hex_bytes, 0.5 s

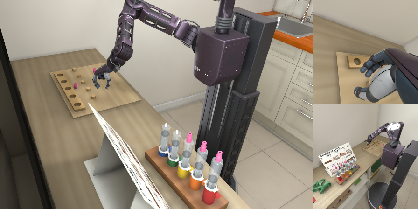R -211 615 1030, -1 100 -1, -98 0 18, 28, tips 12 19 104, 20 60 105, 5 60 105, -8 33 55, -18 33 50. Base. Camera 765, 3 56 83, 100 -6 0

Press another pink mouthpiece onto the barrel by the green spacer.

4AFC8896B7F67E6C44A7E800800800800800800800800800800800800800800800800800800
